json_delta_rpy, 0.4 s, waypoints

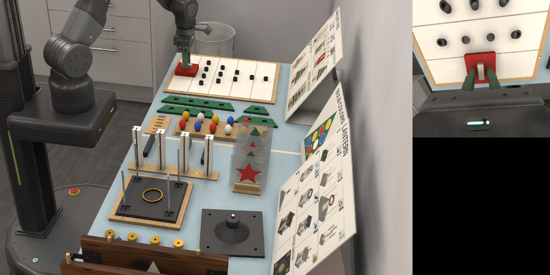R 378 348 48, 2 0 -100, -1 -100 0, 28. Base. Camera 760 -1529 1041, -13 81 -57, 98 17 2

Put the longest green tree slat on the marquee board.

{"arm": {"position": {"x": 4.0, "y": -22.9, "z": 34.5}}}
